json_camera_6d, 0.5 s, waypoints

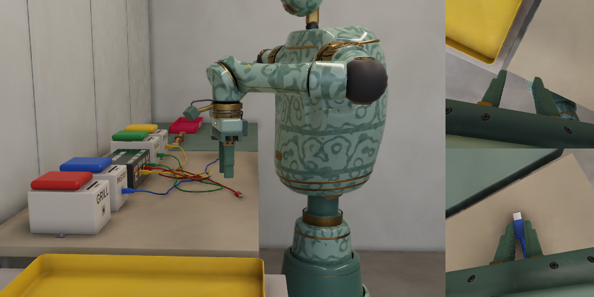R 23 7 2282, 16 76 62, 95 5 -31, 15. L 8 48 1162, 0 98 18, -20 -18 96, 42. Base. Camera 443, 0 -98 -18
{"right": {"position": [0.023, 0.007, 2.282], "rotation": [0.272, -0.643, 0.716, 0.948, 0.051, -0.314], "gripper": 0.015}, "left": {"position": [0.008, 0.048, 1.162], "rotation": [-0.981, 0.034, -0.193, -0.196, -0.178, 0.964], "gripper": 0.042}, "base": [0.000, 0.000, 0.000]}

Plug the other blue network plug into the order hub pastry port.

{"right": {"position": [-0.016, -0.080, 2.168], "rotation": [-0.068, -0.647, 0.759, 0.997, -0.013, 0.079], "gripper": 0.000}, "left": {"position": [0.008, 0.048, 1.161], "rotation": [-0.981, 0.034, -0.193, -0.196, -0.179, 0.964], "gripper": 0.042}, "base": [0.000, 0.000, 0.000]}
